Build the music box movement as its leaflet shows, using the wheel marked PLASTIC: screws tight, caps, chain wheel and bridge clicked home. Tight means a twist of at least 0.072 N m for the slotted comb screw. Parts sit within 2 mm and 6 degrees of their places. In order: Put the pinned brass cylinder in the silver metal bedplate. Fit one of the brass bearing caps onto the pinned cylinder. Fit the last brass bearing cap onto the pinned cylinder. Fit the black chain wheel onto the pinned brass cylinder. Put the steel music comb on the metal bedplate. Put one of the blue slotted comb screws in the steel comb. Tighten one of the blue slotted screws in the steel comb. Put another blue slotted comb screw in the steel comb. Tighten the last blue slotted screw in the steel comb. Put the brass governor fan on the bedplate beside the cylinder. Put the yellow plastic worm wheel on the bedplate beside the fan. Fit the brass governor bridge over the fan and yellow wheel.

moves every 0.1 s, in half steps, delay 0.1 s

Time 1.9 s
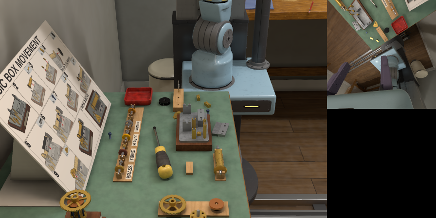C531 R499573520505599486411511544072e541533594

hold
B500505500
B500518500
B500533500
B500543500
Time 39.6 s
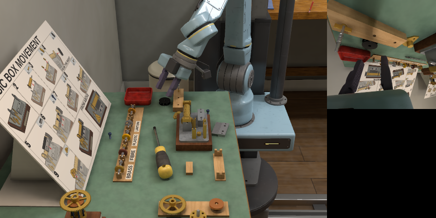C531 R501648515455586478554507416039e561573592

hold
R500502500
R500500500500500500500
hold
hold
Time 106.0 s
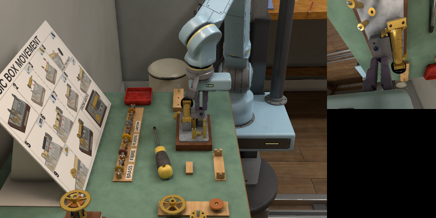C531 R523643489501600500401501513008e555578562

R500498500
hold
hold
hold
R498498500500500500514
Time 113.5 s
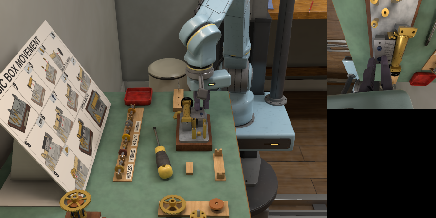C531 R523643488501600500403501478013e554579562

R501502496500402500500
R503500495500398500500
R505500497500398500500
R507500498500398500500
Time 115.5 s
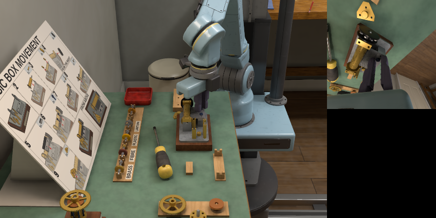C531 R525643490501600501568499573013e548578566

R495500503500404500500
R494500500500400500500
R495500497500400500500
R495500497500416500487
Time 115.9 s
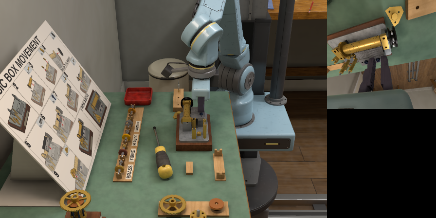C531 R524643490501600500501500600013e545578567

R499500498500454500500
hold
hold
hold
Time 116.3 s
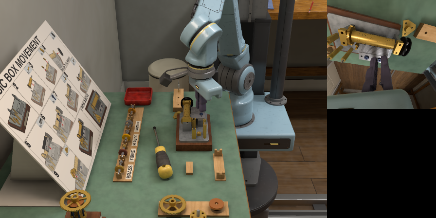C531 R524643489500600500462500592008e544579567

hold
R501500502500516498500
R502500500500556498500
R504500501500590500500
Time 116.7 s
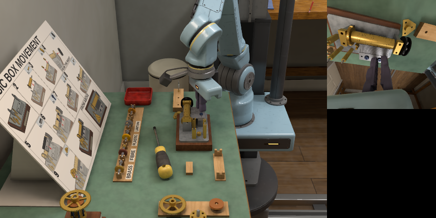C531 R524643489501600500466500594008e544579567

R504500501500600500500
R504500499502600500500
R504500499502602500500
R504500499500602500500
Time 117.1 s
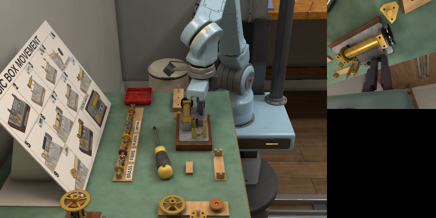C531 R524643489501600500536500593008e546578567

R504500499500602500500
R503500497502600500500
R503498497502600500500
R503498497500602500500
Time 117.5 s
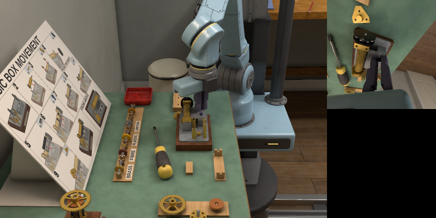C531 R525643489501600500591499541008e548578566

R501498496500600500500
R501498496500602500500
R501498496500602500500
R499498498500600500500
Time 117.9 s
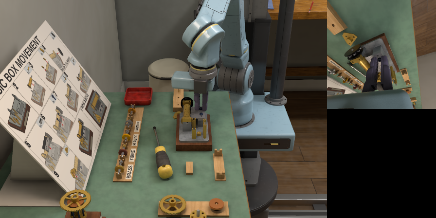C531 R525643488501600500594499466008e549578565

R499498498500600498500
R499498498500602498500
R498498500500602500500
R498498500500602500500
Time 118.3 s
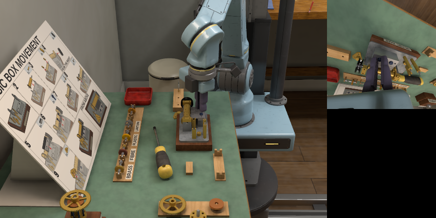C531 R525643488501600500544500410008e551579563

R498498500500602500500
R498498501500602500500
R498498501500600498500
R497498503500602498500
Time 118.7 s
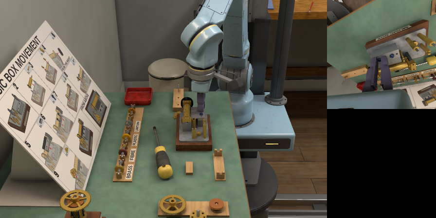C531 R524643487500600500469500405008e552579562

R497498503500602500500
R497498503500602500500e501498502
R499498504500596500500
R499498504500560500500
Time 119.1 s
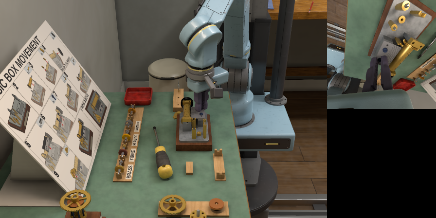C531 R523643488501600500411501454008e554579562

R500498502
R500498502500504500500
hold
hold
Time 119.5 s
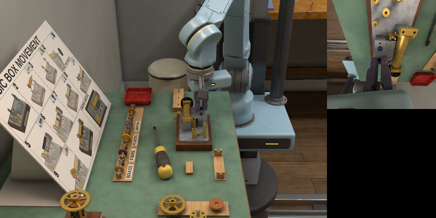C531 R523643488501600500402501479007e554579562

R500498502500500500514
R500498502500498500505
hold
hold
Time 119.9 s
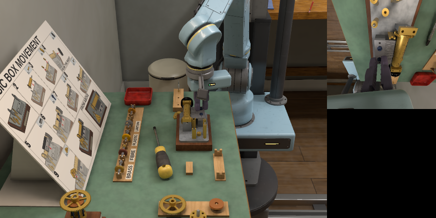C531 R523643488501600500402501479013e554578562

hold
R498490500
R498476501500496500500
R497468512501472504500
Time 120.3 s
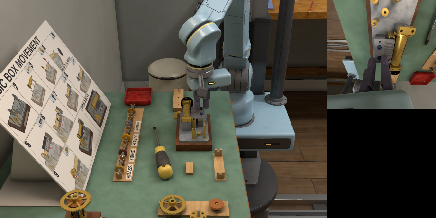C531 R523641488501600500402501478013e554578562

R499468522500442508500
R498474533501420511500
R497484538503410513500
R497492536505406514500
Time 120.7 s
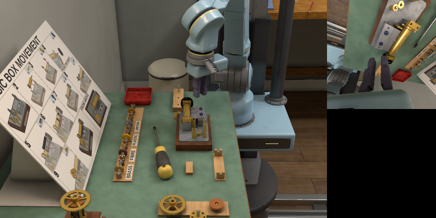C531 R522635494495600499423495437013e555577568

R500492535507404514500
R498494533511406515500
R499496531513406516500
R497498528515406516500
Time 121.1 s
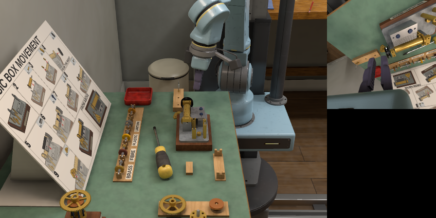C531 R522634501485599497484494401013e557574578

R497498528516408516500
R497498528518408517500
R499498529520408517500
R500498527522408520500
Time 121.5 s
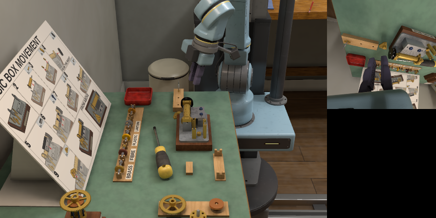C531 R521634508476597495552508415013e559573586

R498500526526410521500
R495500528528412519500
R497500528530412520500
R497500528532412520500
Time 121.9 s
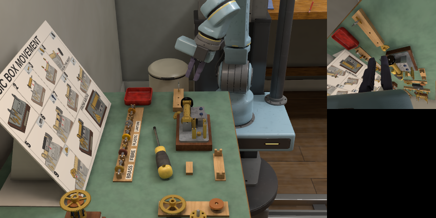C531 R520634514466594493590531471013e561573593

R498500526534414521500
R495502528536416519500
R497502528538416520500
R497502530540416522500
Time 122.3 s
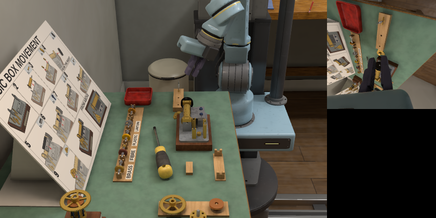C531 R519634520457590491581543539013e562573601

R496502532542416523500
R494504533544418521500
R491506535546420522500
R489510536546424524500
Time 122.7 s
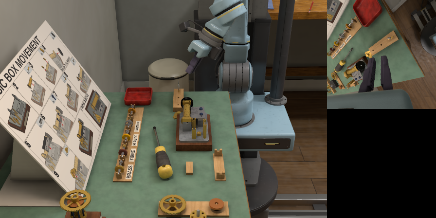C531 R518635527448585489532531590013e562574609

R487514536544428523500
R485514525537444517500
R486514513524466510500
R491510504511484505500
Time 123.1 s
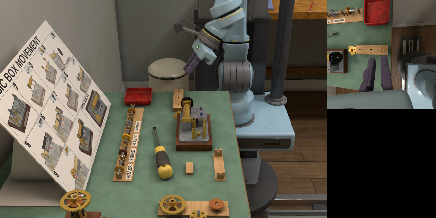C531 R515638533442580487483503598013e562575616

hold
R500500500500500500500
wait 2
R494504499
R484510496
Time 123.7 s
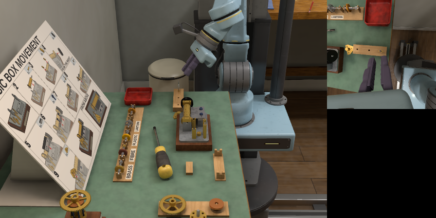C531 R514638534441580487479500598013e562575617

R475518494
R471522493500502500500
R479522495
R492518498500500500500
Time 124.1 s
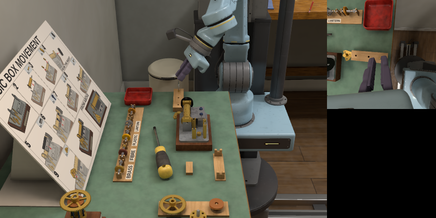C531 R509643532441580488480500598013e561575613

R499512498
hold
hold
R502500500500500500487
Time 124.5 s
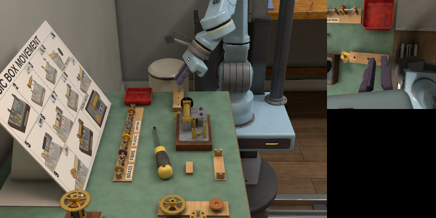C531 R508645532441580488479500598013e561574610

hold
hold
hold
hold
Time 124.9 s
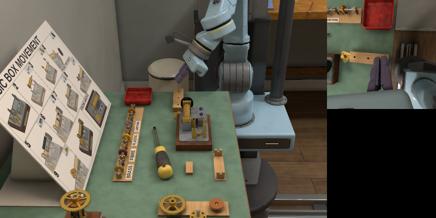C531 R509645532441580487479500598002e561574611

hold
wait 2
R500484500
R500464498
R500436494
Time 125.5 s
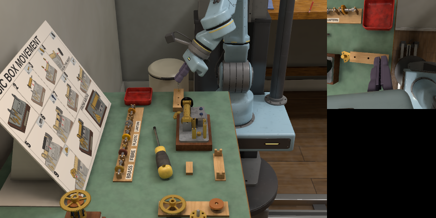C531 R509643532441580488480500598001e561574611

R500414484
R504404466
R510406445
R512424420
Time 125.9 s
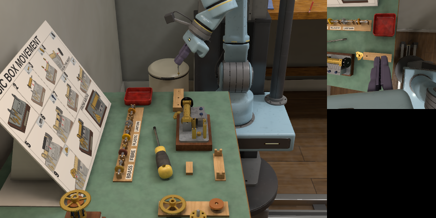C531 R509626528441580487479501598001e561574612

R514446402
R517472389
R518490385
R521512384
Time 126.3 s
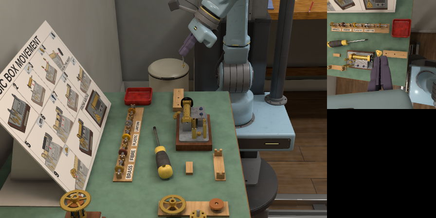C531 R513613508442580488479500598001e560573594

R520528387
R516544393
R516558401
R514574419
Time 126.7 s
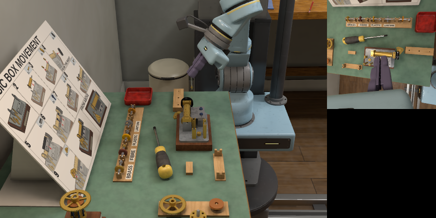C531 R517618484441580488480500598001e560576570

R512580437
R507566465
R503546486
R500522498
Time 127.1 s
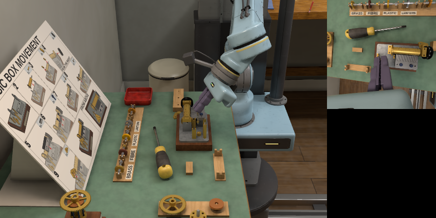C531 R520634470441580488480500598001e560581556

hold
hold
hold
R500506500
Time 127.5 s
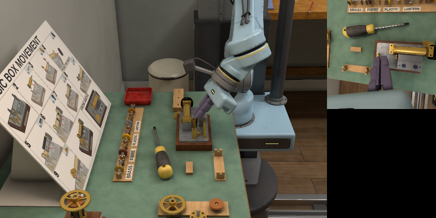C531 R520636469441580487479500598001e560581555

R502512500
R502512500
R502506500
R500506500
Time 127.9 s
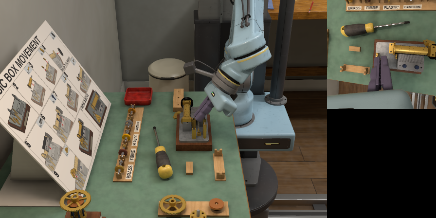C531 R520638470441580488479500598001e561581555

R500508500
R500508500500500498500
R500506500
hold
